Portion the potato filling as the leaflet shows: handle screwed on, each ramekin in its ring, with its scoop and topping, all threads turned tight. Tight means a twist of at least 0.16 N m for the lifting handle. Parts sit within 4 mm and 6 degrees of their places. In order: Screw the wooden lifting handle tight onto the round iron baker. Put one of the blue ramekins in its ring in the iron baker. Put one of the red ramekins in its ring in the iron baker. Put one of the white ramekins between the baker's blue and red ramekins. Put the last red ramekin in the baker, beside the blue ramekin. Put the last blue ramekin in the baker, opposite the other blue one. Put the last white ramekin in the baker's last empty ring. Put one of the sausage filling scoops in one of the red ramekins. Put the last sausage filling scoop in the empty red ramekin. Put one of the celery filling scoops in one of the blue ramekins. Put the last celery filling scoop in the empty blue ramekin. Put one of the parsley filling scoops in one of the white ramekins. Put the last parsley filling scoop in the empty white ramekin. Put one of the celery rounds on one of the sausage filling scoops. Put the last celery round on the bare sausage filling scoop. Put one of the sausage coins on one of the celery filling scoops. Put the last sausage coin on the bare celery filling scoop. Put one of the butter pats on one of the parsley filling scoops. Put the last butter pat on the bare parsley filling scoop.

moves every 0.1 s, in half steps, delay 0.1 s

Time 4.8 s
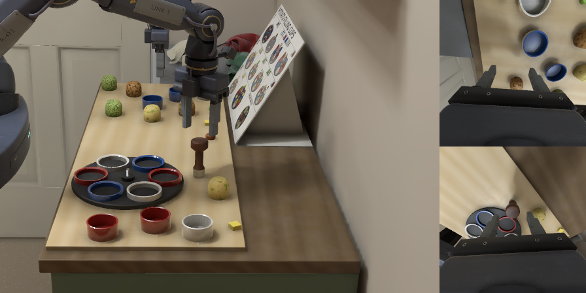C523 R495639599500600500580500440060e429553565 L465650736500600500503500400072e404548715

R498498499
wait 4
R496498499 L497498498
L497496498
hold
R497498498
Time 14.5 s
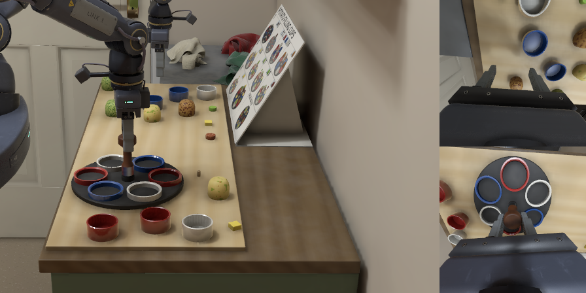C523 R458644587500600500484500599037e411546538 L465650736500600500503500400072e403547715

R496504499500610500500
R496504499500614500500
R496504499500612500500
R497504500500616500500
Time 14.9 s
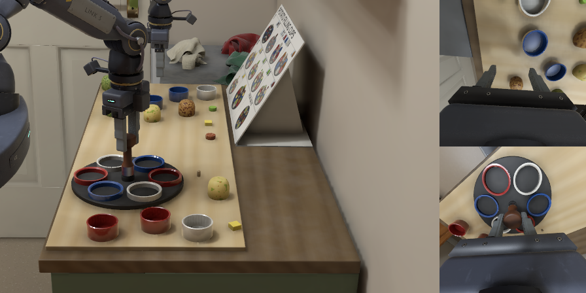C523 R458644587500600500551500586037e409543543 L465650736500600500503500400072e404547715

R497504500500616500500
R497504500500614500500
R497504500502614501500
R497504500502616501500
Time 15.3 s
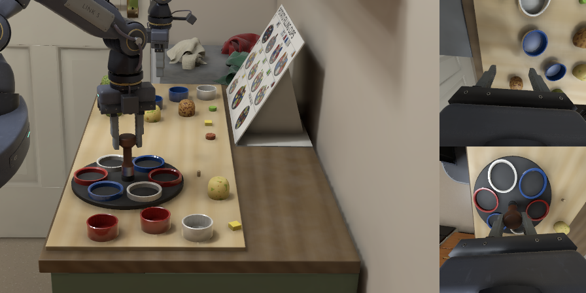C523 R458644587500600500598500521037e408540547 L465650736500600500503500400072e404547715

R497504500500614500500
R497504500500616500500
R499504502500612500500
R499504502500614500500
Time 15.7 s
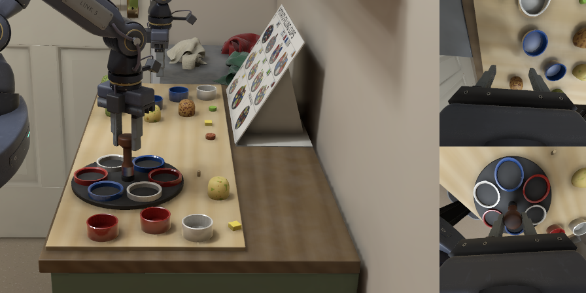C523 R458644587500600500581500441037e406537552 L465650736500600500503500400072e404547715

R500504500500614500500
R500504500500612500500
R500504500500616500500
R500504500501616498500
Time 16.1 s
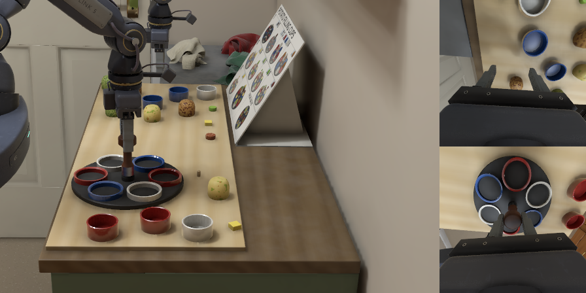C523 R457644587500600500513500401037e405535558 L465650736500600500503500400072e404547715

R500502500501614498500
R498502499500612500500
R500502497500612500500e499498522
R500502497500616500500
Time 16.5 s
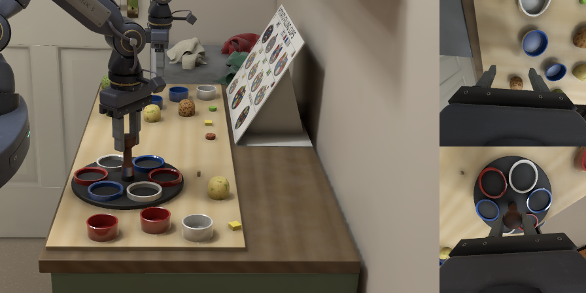C523 R457644588500600500436500423037e404534563 L465650736500600500503500400072e404547715

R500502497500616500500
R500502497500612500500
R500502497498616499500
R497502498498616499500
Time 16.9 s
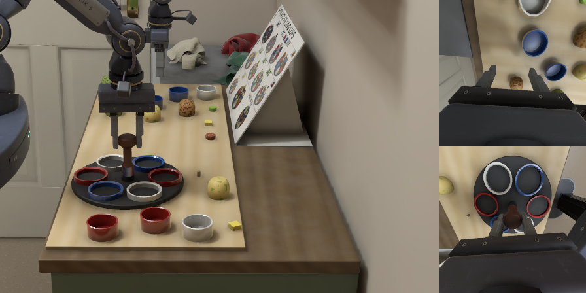C523 R458644588500600501401500485037e403533569 L465650736500600500503500400072e403548715

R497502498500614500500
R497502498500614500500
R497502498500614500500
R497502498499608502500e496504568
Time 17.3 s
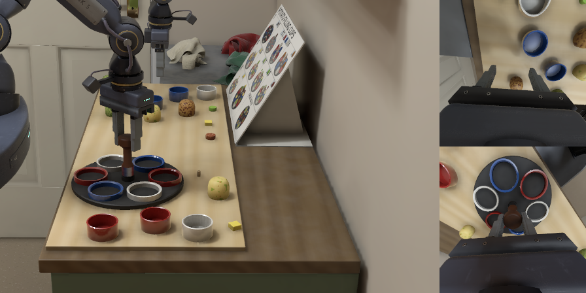C523 R458645588500600500429500570037e401532576 L465650736500600500503500400072e403547715

R497502498499568502500
hold
hold
hold
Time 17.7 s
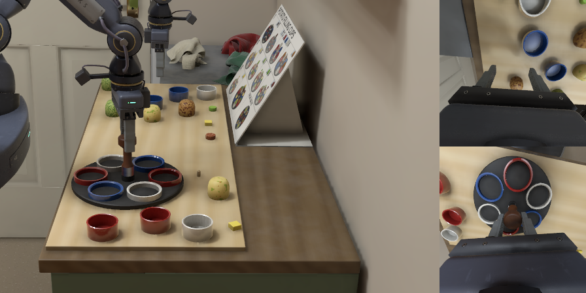C523 R458645587500600500473500596037e400532585 L465650736500600500503500400072e403547715

R497502498500500500514
hold
hold
hold
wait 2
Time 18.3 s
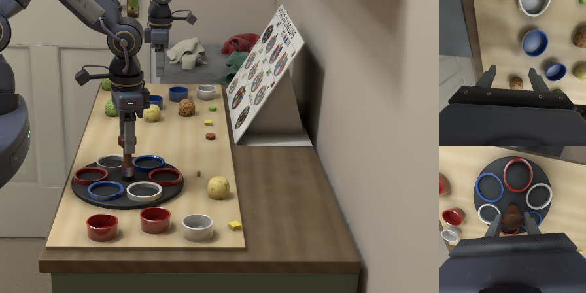C523 R458645587500600500473500596051e401532585 L465650736500600500503500400072e403547715

R498498499500476500500e499502512
R498498499500432500500
R497500500500400500500
R498500499501390498500
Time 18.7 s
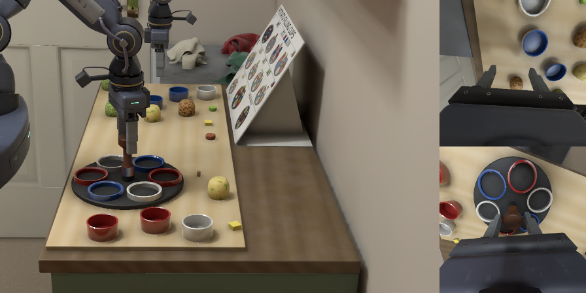C523 R458645588499600500452500588051e400533585 L465650736500600500503500400072e403548715

R497498498501390498500
R497498498500388500500
R498500499500388500500
R501500498500388500500
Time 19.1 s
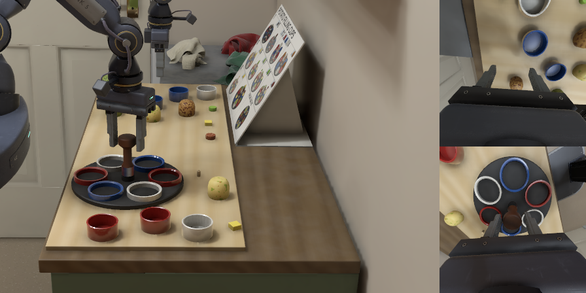C523 R457645587500600500403500525051e402532576 L465650736500600500503500400072e403548715

R498498499500390500500
R498498499500386500500
R497498498502388501500
R498500499502390501500
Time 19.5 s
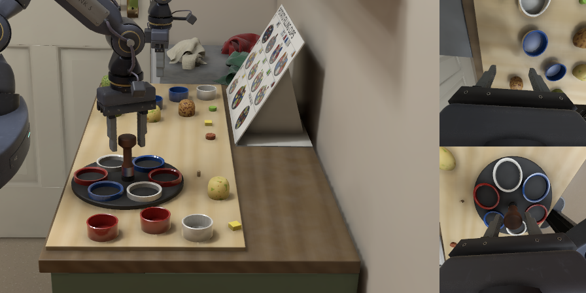C523 R458645588500600500416500445051e403533569 L465650736500600500503500400072e403548715

R498500499500388500500
R498500499500390500500
R497498498500388500500
R498498499501386498500
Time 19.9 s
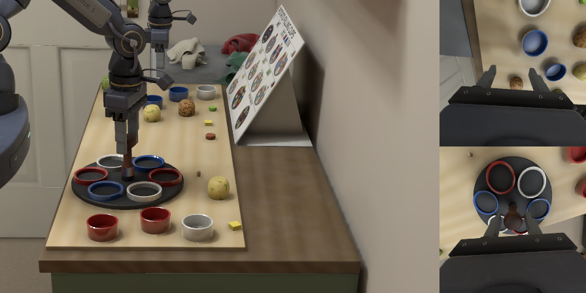C523 R458645588500600500482500402051e405534562 L465650736500600500503500400072e403548715

R498498499500388500500
R498500499500390500500
R498500499500388500500
R497500498500386500500
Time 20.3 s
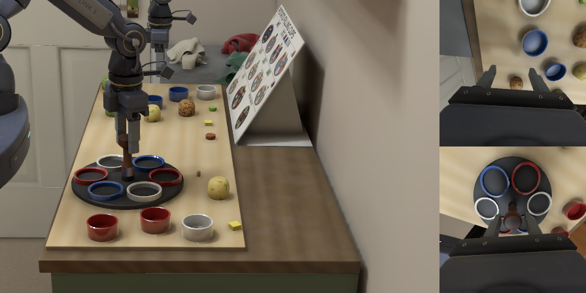C523 R458645587500600500560500420051e406536557 L465650736500600500503500400072e403548715

R498498499500388500500
R498500499500390500500
R497500500500386500500
R497500500500390500500
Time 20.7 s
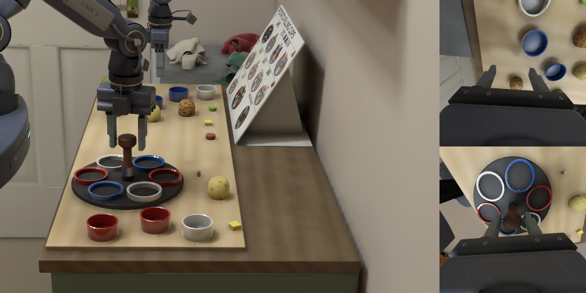C523 R458645587500600500600500491051e407538552 L465650736500600500503500400072e403548715

R498498499500388500500
R498498499500390500500
R498498499500388500500
R498500499502386501500
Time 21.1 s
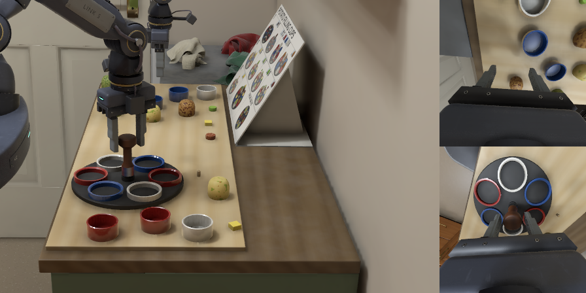C523 R458645587500600500575500566051e408540547 L465650736500600500503500400072e403548715

R498500499502386501500
R498500499501388498500
R498498499501390498500e510520470
R497498498500388500500
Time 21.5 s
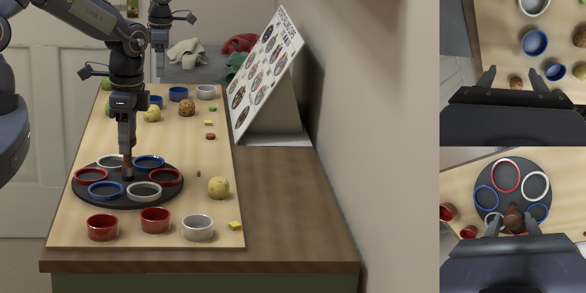C523 R458645587500600500501500600051e410543542 L465650736500600500503500400072e403548715

R498500499500414500500
R498500499500458500500
hold
hold
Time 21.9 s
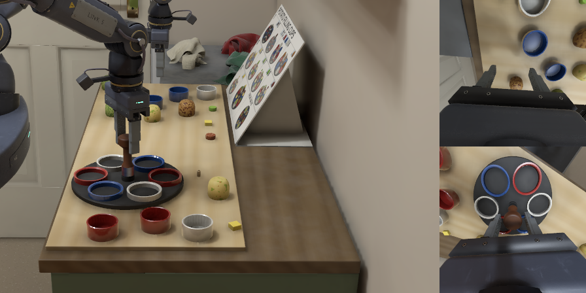C523 R458645587500600500444500583051e412547538 L465650736500600500503500400072e403547715

hold
R497500500500502500479
hold
hold
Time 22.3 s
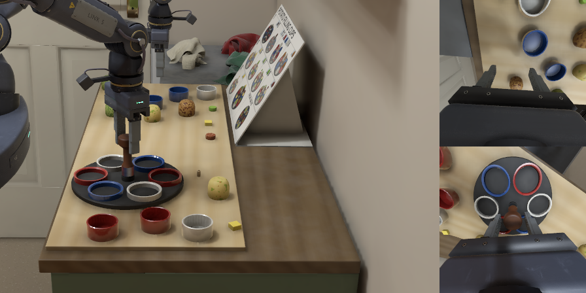C523 R458645587500600500445500583051e412547538 L465650736500600500503500400072e403547715

R498498499
hold
hold
R498498499501524498492
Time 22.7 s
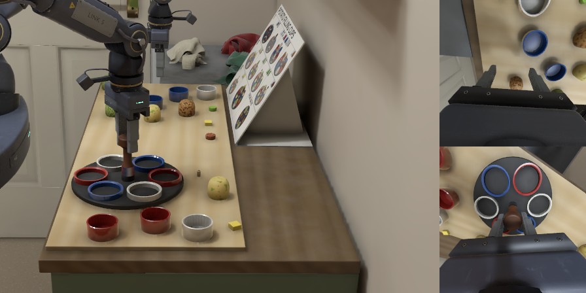C523 R458645587500600500445500583037e412547538 L465650736500600500503500400072e403547715

R498498499501568498500
R498498499500600500500
R498498499500612500500
R498498499500612500500
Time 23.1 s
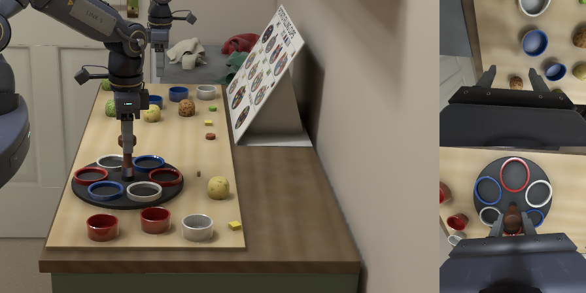C523 R458645587500600500494500600037e411544540 L465650736500600500503500400072e403547715

R498498499500612500500
R498498499500614500500
R498498499500612500500
R498498499500610500500
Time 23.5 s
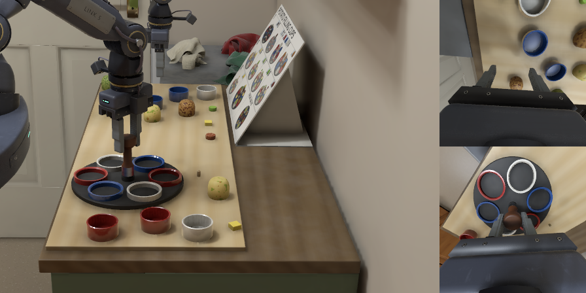C523 R458645587500600500570500572037e409541545 L465650736500600500503500400072e403547715

R498498499500610500500
R498498499500612500500
R498498499500614500500
R498498499500610500500
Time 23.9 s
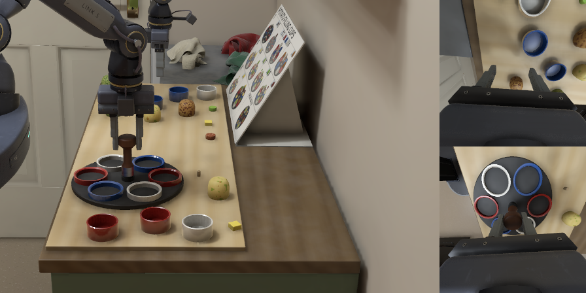C523 R458645587500600500600500498037e408539550 L465650736500600500503500400072e403547715

R498498499500612500500
R498496499500610500500
R498496499500614500500
R498496499500614500500
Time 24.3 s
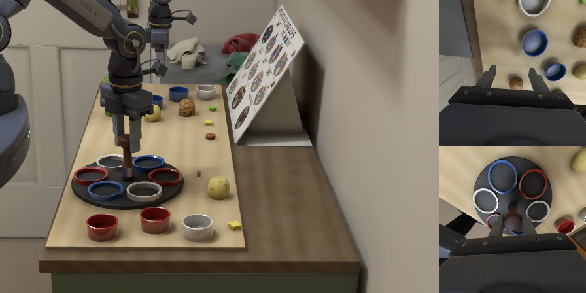C523 R458645587500600500566500425037e406536555 L465650736500600500503500400072e403547715

R498496499500610500500
R498496499500614500500
R498496499500614500500
R498496499500610500500
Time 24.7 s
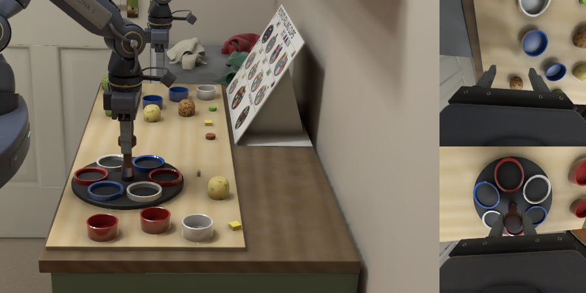C523 R458645587500600500490500401037e405535560 L465650736500600500503500400072e403547715

R498496499500612500500
R498496499500610500500
R498496499500612500500
R498496499500612500500
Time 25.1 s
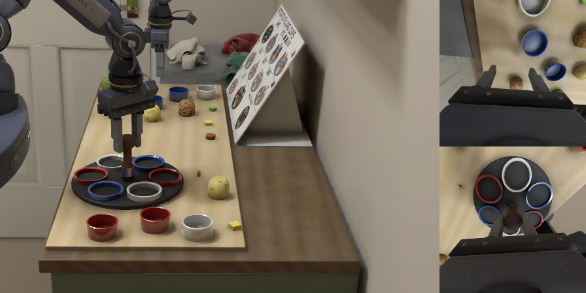C523 R458645587500600500420500440037e404533566 L465650736500600500503500400072e403547715

R498496499500610500500
R498496499500614500500
R498496499500612500500
R498496499500612500500
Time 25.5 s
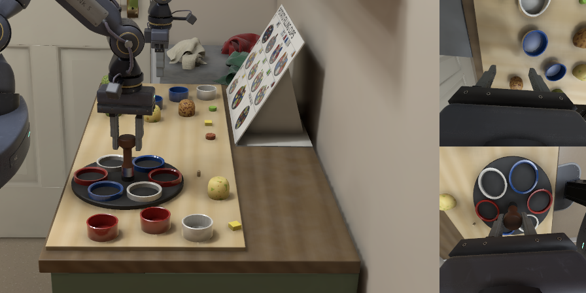C523 R458645587500600500401500517037e403532573 L465650736500600500503500400072e403547715

R498496499500614500500
R498496499500610500500e495502536
R498496499500612500500
R498496499500590500500e493506555
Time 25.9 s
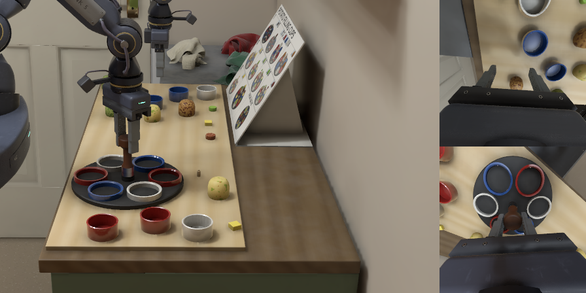C523 R458645587500600500445500584037e401532582 L465650736500600500503500400072e403547715

R498496499500546500500
hold
hold
R498496499500498500514
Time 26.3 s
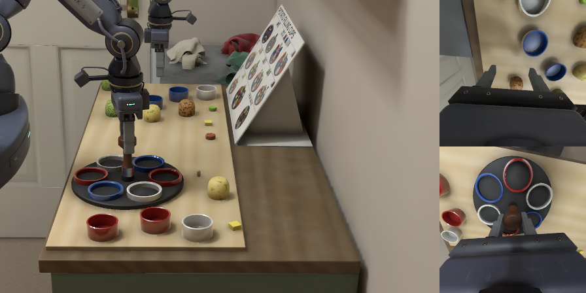C523 R458645587500600500473500596036e400533589 L465650736500600500503500400072e403547715

hold
hold
R498496499500500500500
hold
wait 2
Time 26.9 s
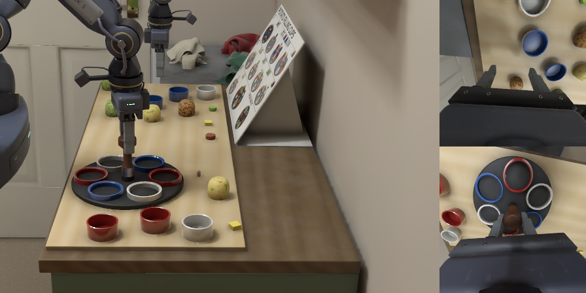C523 R458645587500600500473500596036e400533589 L465650736500600500503500400072e403547715

hold
R497498498500492500500
R497498498500454500500e502500501
R497500498500414500500
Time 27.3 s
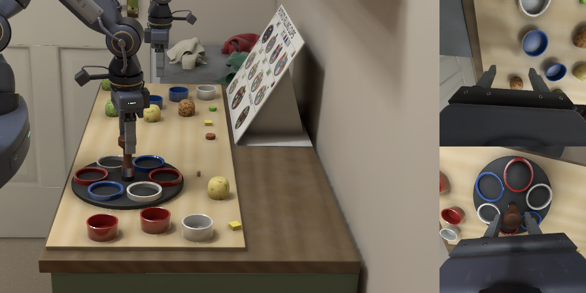C523 R458645588500600500467500594050e400533588 L465650736500600500503500400072e403547715

R498500499500392500500
R498500499500386500500
R497498498500388500500
R497498498500388500500
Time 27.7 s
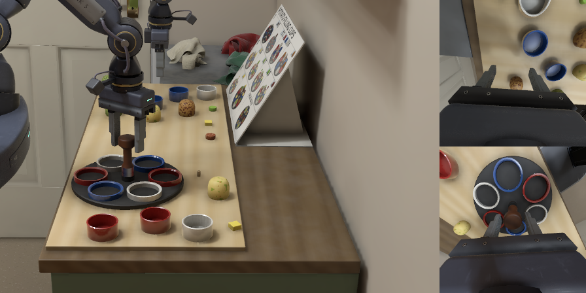C523 R458645588500600500410500544050e401532582 L465650736500600500503500400072e404547715

R498498499500388500500
R498500499500390500500
R498498499500390500500
R498498499502386501500
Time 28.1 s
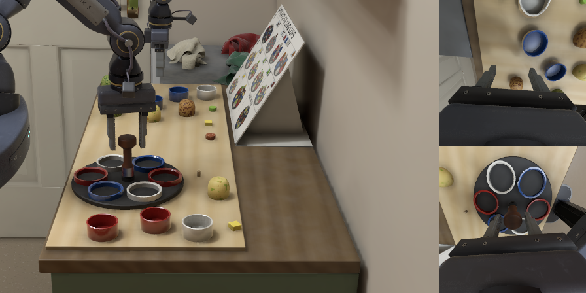C523 R458645588500600500407500464050e402532574 L465650736500600500503500400072e403547715

R498500499502390501500
R498500499500388500500
R497498498500390500500
R497498498500390500500
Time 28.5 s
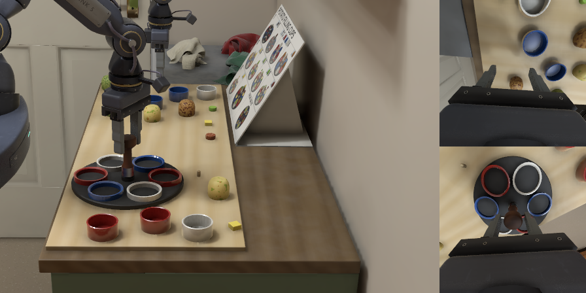C523 R458645588500600500462500407050e404533566 L465650736500600500503500400072e403547715

R498500499501386498500
R498500499500388500500
R498498499500388500500
R498498499500388500500
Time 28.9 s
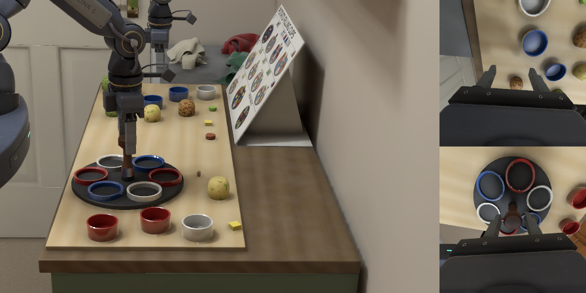C523 R458645587500600500543500410050e405535560 L465650736500600500503500400072e403547715

R498500499500386500500
R498500499500388500500
R498498499500388500500
R498498499500388500500
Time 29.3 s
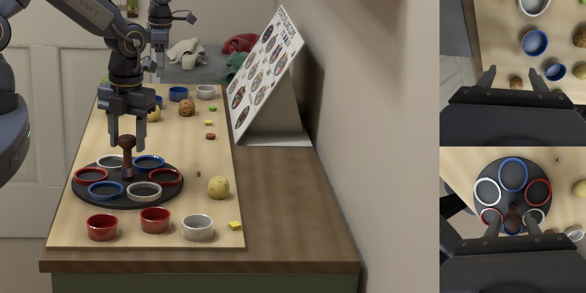C523 R458645587500600500595500470050e406536555 L465650736500600500503500400072e403547715

R498500499500388500500
R498500499500386500500
R497498498500388500500
R498498499500388500500
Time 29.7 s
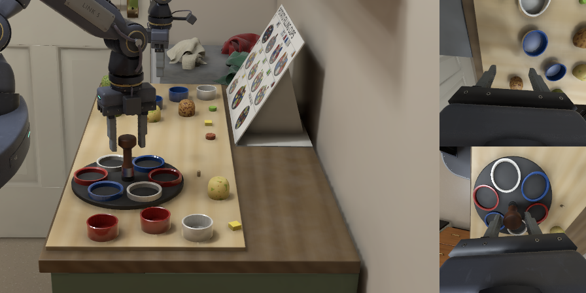C523 R458645587500600500587500550050e408539550 L465650736500600500503500400072e403547715

R498500499500386500500
R498500499500386500500
R497500500502388501500
R497500500502388501500e510520470
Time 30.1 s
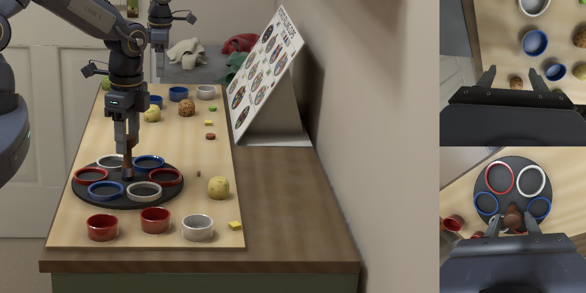C523 R458645587500600500522500597050e409541545 L465650736500600500503500400072e403547715

R498498499501386498500
R498498499501396498500
R497498498500434500500
R498500499500476500500
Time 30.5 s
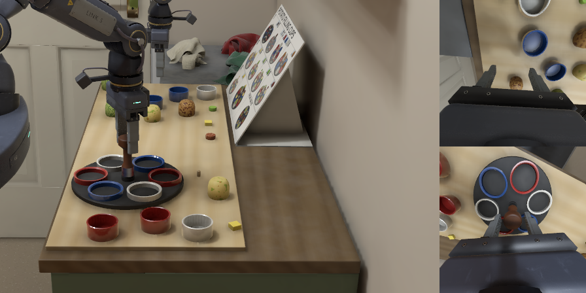C523 R458645587500600500448500585050e411545540 L465650736500600500503500400072e403547715

hold
hold
R498498499500502500479
hold
hold
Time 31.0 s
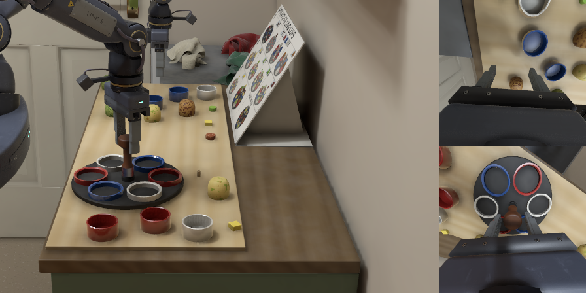C523 R458645587500600500444500583050e411545539 L465650736500600500503500400072e403547715

hold
hold
hold
R498500499500508500492
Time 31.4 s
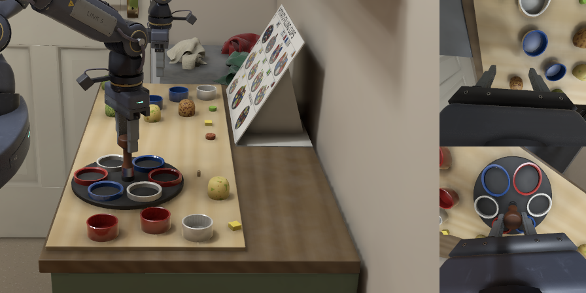C523 R458645587500600500444500583037e411545539 L465650736500600500503500400072e403547715

R498500499500546500500
R498500499500588500500
R498500499500608500500
R498500499500610500500
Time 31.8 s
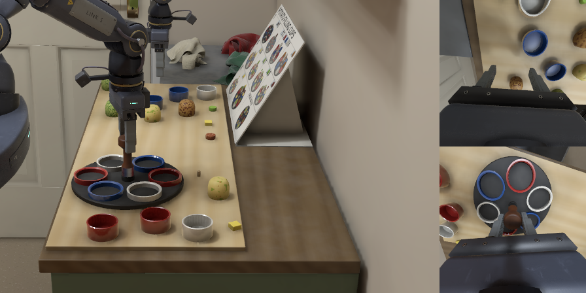C523 R458645587500600500474500597037e410544541 L465650736500600500503500400072e403547715

R498500499500612500500
R497498500500612500500
R497498500500612500500
R497498500500614500500
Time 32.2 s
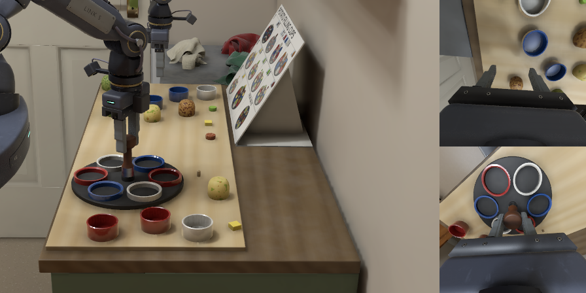C523 R458645587500600500553500585037e409541546 L465650736500600500503500400072e403547715

R498498499500612500500
R498498499500612500500
R498498499500612500500
R498498499500614500500
